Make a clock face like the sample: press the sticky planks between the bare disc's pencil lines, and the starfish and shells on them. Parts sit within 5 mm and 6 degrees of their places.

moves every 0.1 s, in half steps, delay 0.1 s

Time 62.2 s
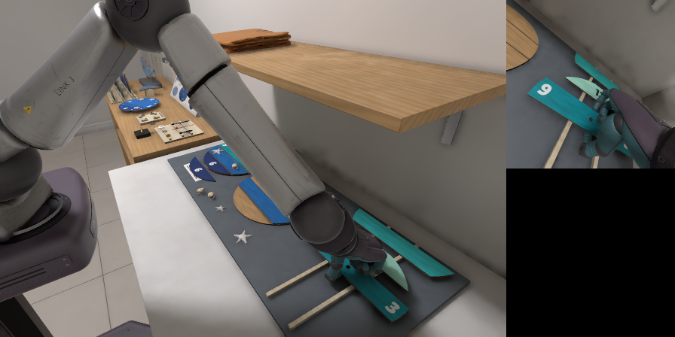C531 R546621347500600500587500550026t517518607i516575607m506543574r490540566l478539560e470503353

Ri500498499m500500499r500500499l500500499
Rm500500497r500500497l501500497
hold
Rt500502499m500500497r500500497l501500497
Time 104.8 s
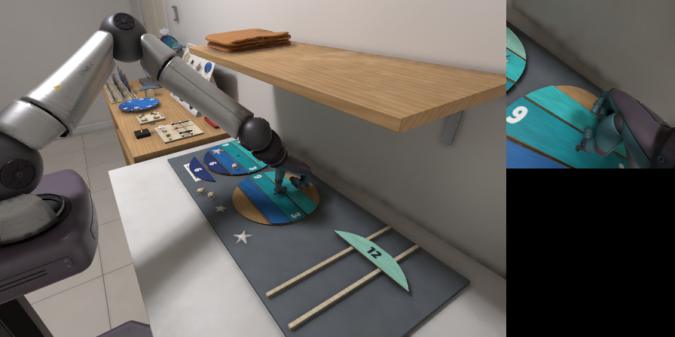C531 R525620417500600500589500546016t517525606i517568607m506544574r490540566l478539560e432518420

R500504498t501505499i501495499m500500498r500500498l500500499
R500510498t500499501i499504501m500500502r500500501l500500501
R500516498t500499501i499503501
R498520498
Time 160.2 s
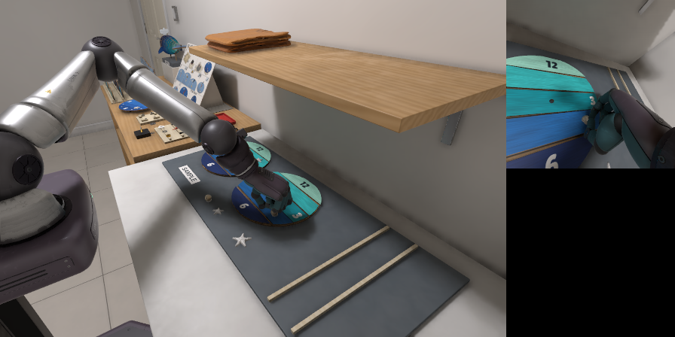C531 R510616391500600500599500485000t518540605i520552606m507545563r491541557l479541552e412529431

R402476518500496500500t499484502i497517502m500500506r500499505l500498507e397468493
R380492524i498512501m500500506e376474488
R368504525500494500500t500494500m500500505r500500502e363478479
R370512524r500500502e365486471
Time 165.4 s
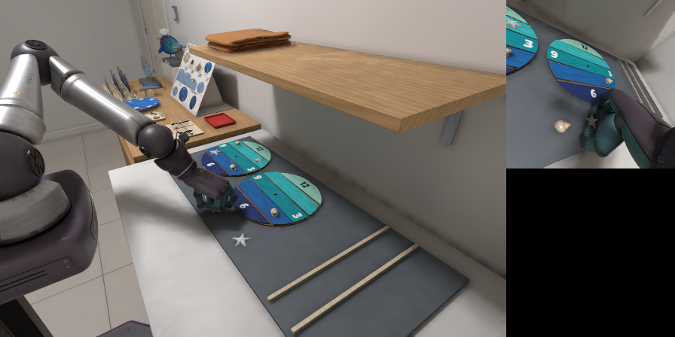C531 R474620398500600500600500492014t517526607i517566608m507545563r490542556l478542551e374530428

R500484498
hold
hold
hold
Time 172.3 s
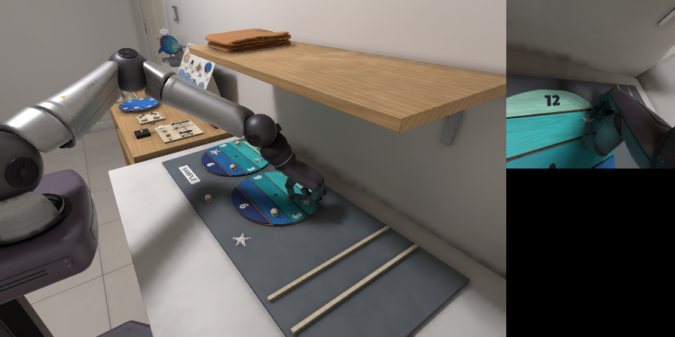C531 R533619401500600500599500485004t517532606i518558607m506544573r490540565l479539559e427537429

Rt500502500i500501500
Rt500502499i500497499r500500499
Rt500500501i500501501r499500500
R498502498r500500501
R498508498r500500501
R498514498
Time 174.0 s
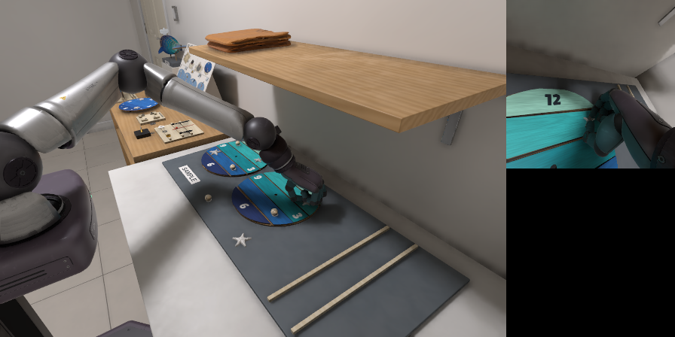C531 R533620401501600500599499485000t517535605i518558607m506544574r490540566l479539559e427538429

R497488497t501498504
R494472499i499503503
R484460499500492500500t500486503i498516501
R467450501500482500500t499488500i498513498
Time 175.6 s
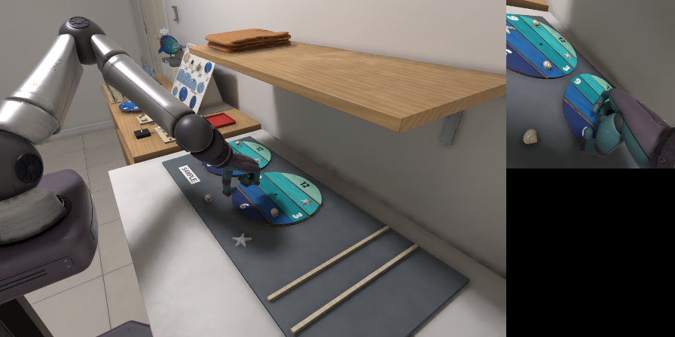C531 R488611406501600500574499567019t517523606i517570608m506544574r490540566l479539559e405519428

R399516505500442502500e480498500
R411518506500450502500e484504501
R434516504500462502500e487506501
R459514502500474502500
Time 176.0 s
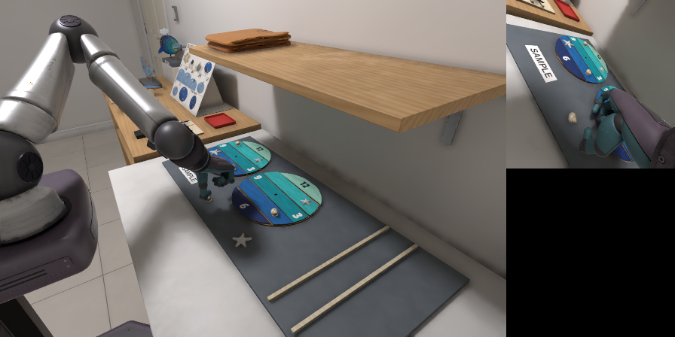C531 R471613407501600500547499588019t517523606i517570608m506544574r490540566l479539559e401518428

R478510499
hold
hold
hold
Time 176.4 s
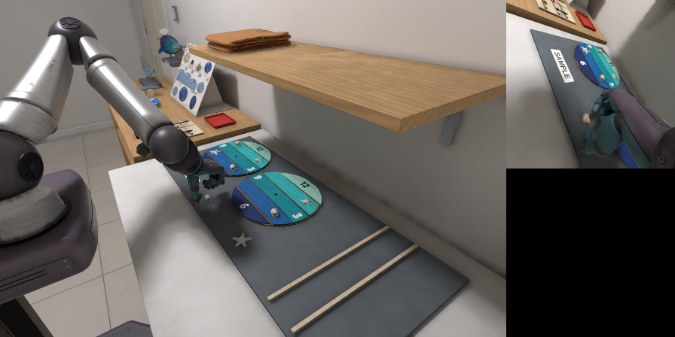C531 R466615408501600500537500593019t517523606i517570608m506544574r490540566l479539559e400519428

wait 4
R502504502t500501500i500498500r500500499
R504510509502498500500t500504499i501496499m500500498r500500497l500501498
R507516514t500501500i500499500m500500501r500500499l500501500
R507518514m500500501r500500501l500500501
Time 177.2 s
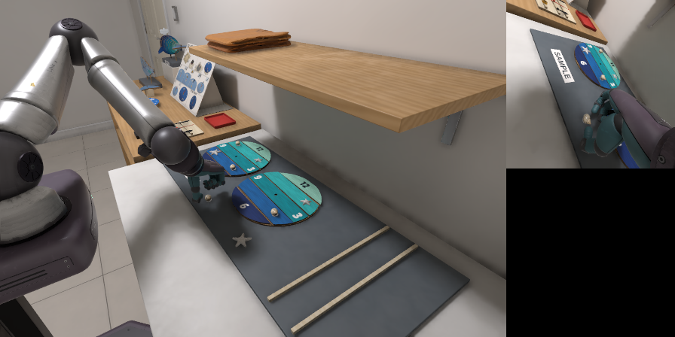C531 R466616409500600500536500593016t517525606i517568607m506544573r490540565l479539558e400520428

R507520508
R503522503
R500522498
R498518498t500501500
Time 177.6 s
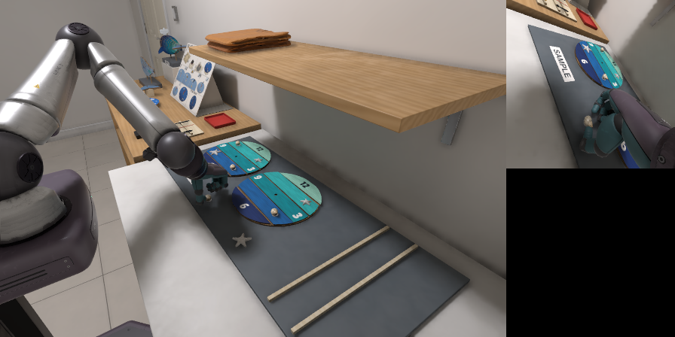C531 R467620411500600500536500593017t517524606i517569607m506543574r490540566l479539560e402522429

R498512498t500503499i500498499m500500499r500500499l500500499
R498508498t500502500i500498500m500500501r500501500l501500500
R500504498i500498500m500500499r500500499l500500499
Rt500499501i500501501m500500501r500500501l500500501
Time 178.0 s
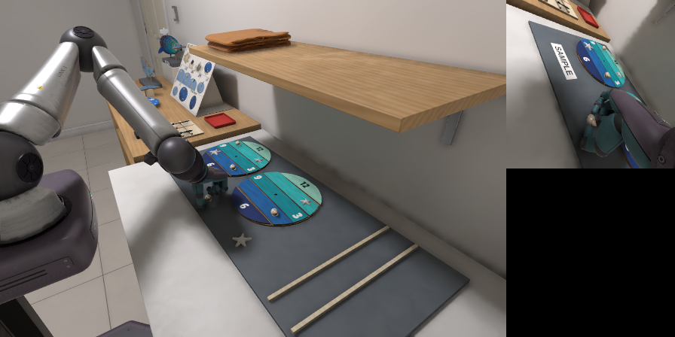C531 R467622411500600500536500593014t517526606i517567607m506543574r490540566l479539559e403524430

Rt500502500i500498500m500500499r500500499l500500499
Rt501504500i501495500m500500501r500500501l500500501
hold
Rt500503500i500495500
Rt500502500i500495500
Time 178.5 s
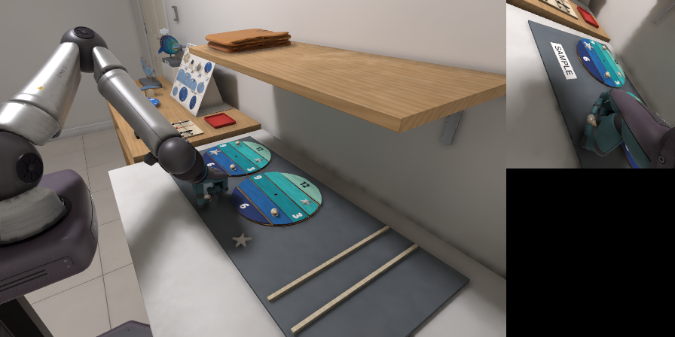C531 R467622411500600500536500593009t518529606i518563608m506543574r490540566l478539560e404524430

Rt500498500i500499500r500500499l500500499
Rt500501498i500498498m500500498r500500498l501500498
Rt500503498i501496497m500500497r500500497l501500497
Rm500500497r500500497
R498498498t500504499i501494498m500500497r500500497l501500497
R498496498m500500497r500500497e493504503
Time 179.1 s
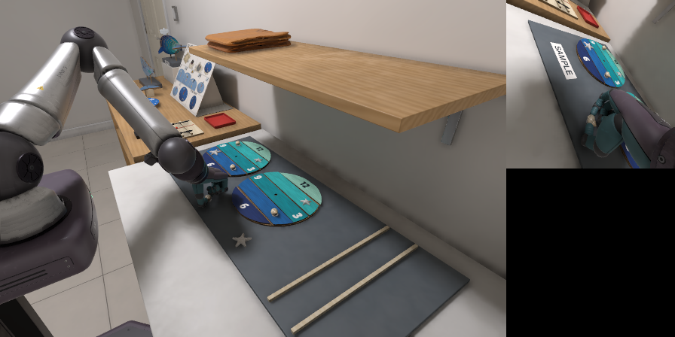C531 R467622411500600500536500593007t518531606i518562607m506543572r490540563l479539557e404524430

Rm500500497r500500497l500500498
R498494498m500500497r500500497l500500498
Rm500500497l500500498
Rm500500497r500501497l500501498
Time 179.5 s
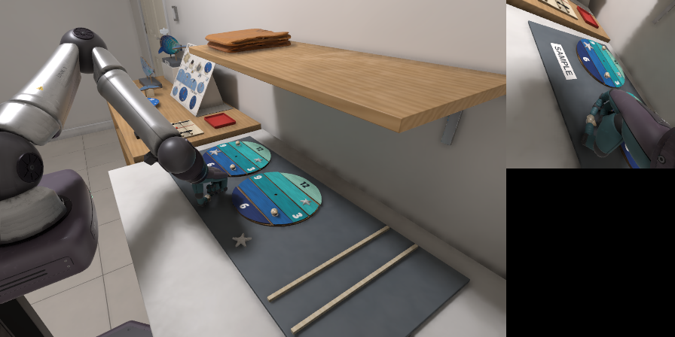C531 R467622411500600500536500593006t517531606i518561608m506543568r491540560l479539554e403525430

R500498498
Rm500500497l500501498
Rm500501498r499501499
hold
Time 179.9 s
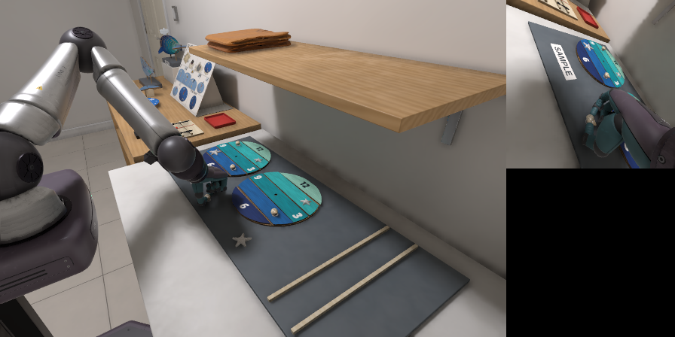C531 R467622411500600500536500593006t517532606i518562608m506544564r491541557l479541552e403524430

hold
R498490498t500502499m500501499r500502499l500501499
R498480498t500501499i501495497m500501500l500501500
R502468498i501496498r500501500
R508458502m500500501r500500501
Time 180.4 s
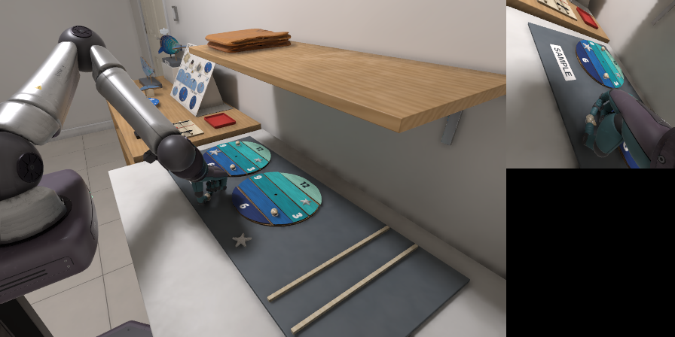C531 R467620411500600500536499593007t518532606i518562608m506545563r490543556l478541551e402523430

R526454512m500499502l501500501e494474489
R548454523500502500500t500500499r500499501l501499501e504482491
R580466537500504500500t501500500e527498498
R606480549500506500500m500500501r500500501l500500501e549512502
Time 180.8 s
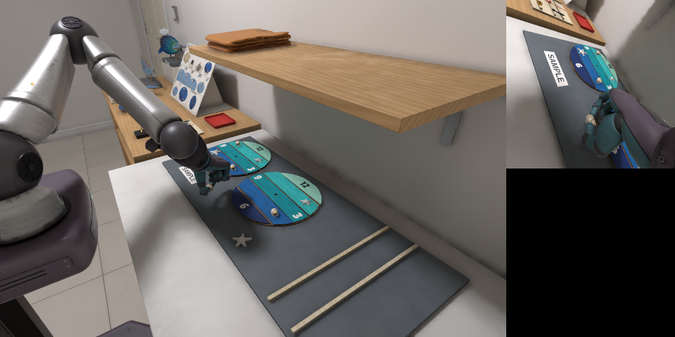C531 R471613413500600500536500593007t518532606i518562608m506544565r490542557l479541552e401519428

R623492557500506500500t500501500l500500501e566524506
R628498560500506500500r500500501e575532504
R630504560500506498500e577538502
R626510559500506498500e578544500
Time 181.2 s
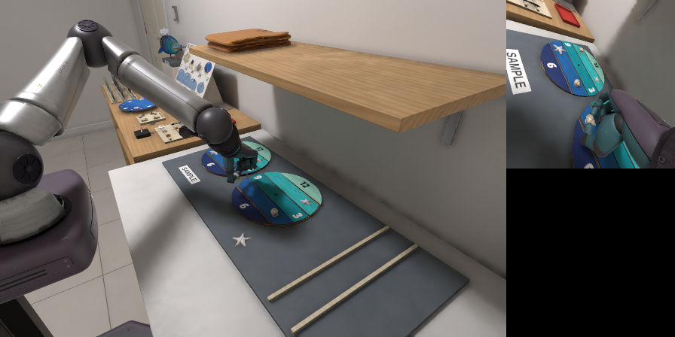C531 R490611422500600500539500592007t518531606i518561608m506544566r490542558l478541553e411522428

R614516553500506498500e574544497
R595518545e564540495
R563518530502504498500e546530495
R537512518e527522498
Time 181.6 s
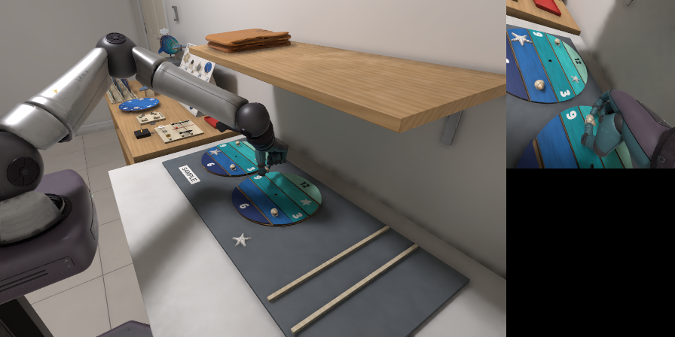C531 R511613431500600499542501591007t518531606i518561608m506544566r490542559l478541553e424529428

R515506507
R506502501
hold
hold
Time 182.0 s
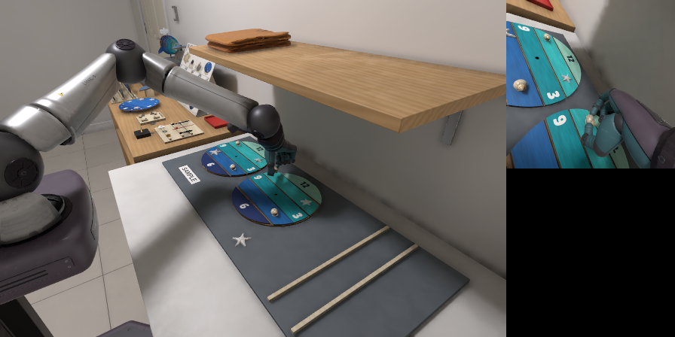C531 R515615434500600500543500590007t518531606i518561608m506544566r490542559l478541553e428531427

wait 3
R500504498
R500508498500500502500
R501516496
R501518496
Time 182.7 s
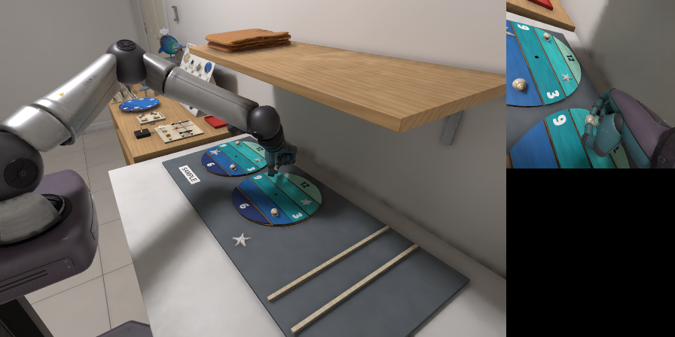C531 R516616434500600500543500590007t518531606i518561608m506544566r490542559l478541553e428532427

R501520496
R500516498
R498512498
R498508498t499500499i500497498
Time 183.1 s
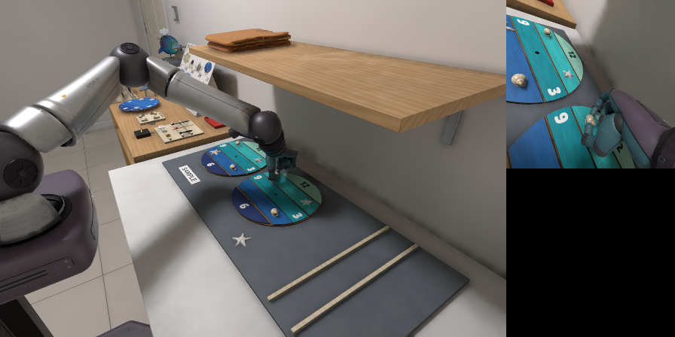C531 R516619434499600500543500590007t518531606i518561608m506544566r490542559l478541553e429534427

Rt499500500i500499500
Rt500499500i500501500
Rt500497501i500503500
Rt500494501i499506500
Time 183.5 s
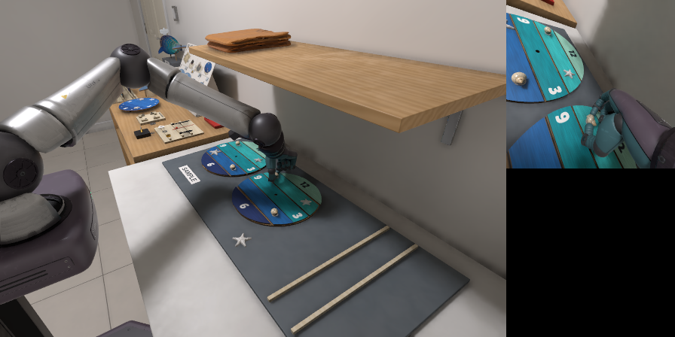C531 R516620434500600500543500590008t518531606i518562608m506544566r490542559l478541553e429534427

Rt499492501i499509500m500499504r500499503l500500502
Rt499495500i499506500m500500506r500499505
Rt500499500m500500506
Rm500500504r500499503l500500502
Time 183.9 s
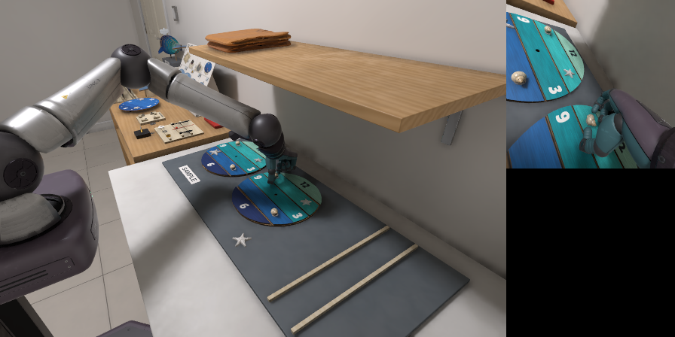C531 R516621434499600500543500590019t517523607i517570608m506544569r490541562l478541555e429534427

Rt500501500i500499500r500500502
Rm500500502r500500502
Rl500500502
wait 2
R500492498l501498502
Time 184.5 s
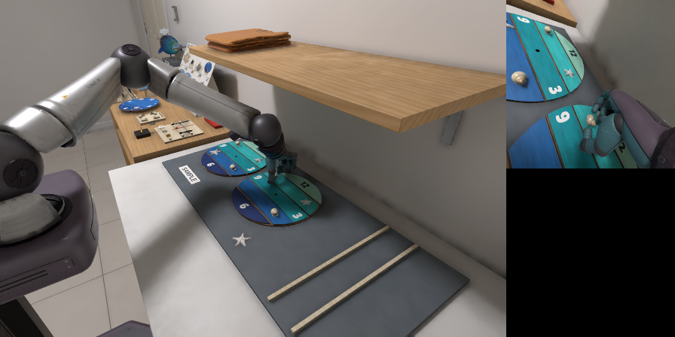C531 R516621434499600500543500590018t517524607i517570608m506544574r490541566l478541558e429534427

R500484498
R500476498l500499501
R498476498t500502500
R497482497t500504499i501497499m500500499l500500499
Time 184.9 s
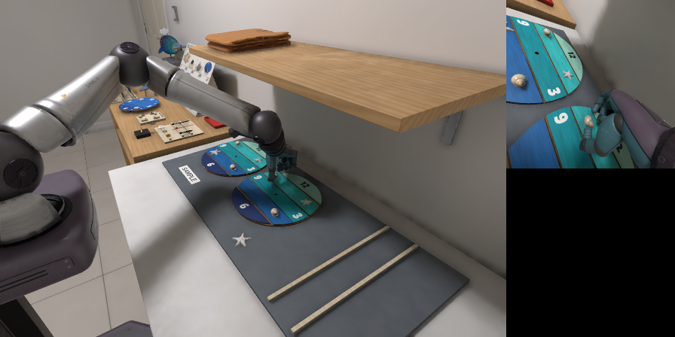C531 R516618434499600500543500590018t517524607i517570608m506544574r490541566l478539560e429533427

R495488495t500503500i500497500m500499500l501500500
Rt500503499i500496499m500500499r500500499l501500499
Rt500499500i500500501m500500501r500500501l500500501
R498498498t500503499i501496499m500500499r500500499l500500499
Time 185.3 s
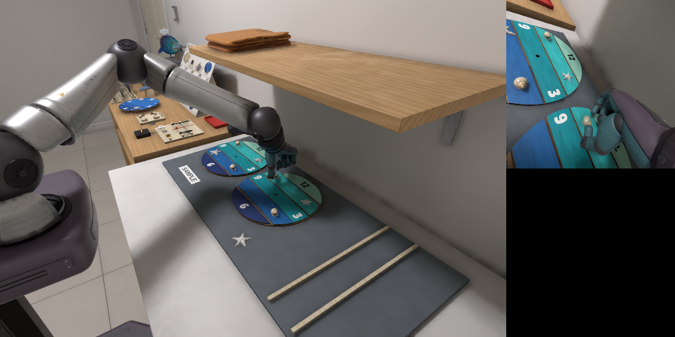C531 R515616433499600500543500590012t517528606i517566607m506543574r490540565l479539559e428531427

Rt500503500i500496500m500500501r500500501l500500501
Ri500495500
Rt500503501i500496501
Ri500495500
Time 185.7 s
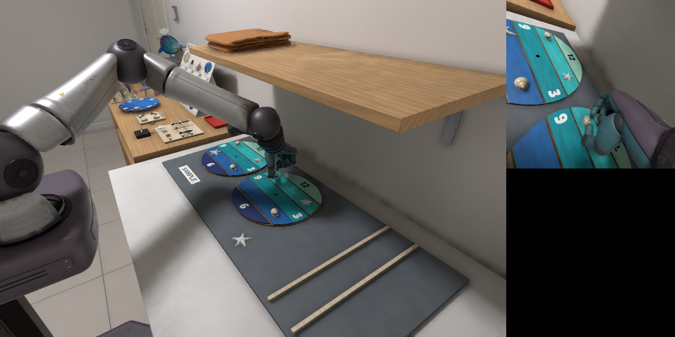C531 R515616433499600500543500590008t517530606i518562608m506543574r490540566l479539560e428531427

Rt500503500i500495500
Rt500503500i500496500
Rt500503500i500498500
Rt500503500
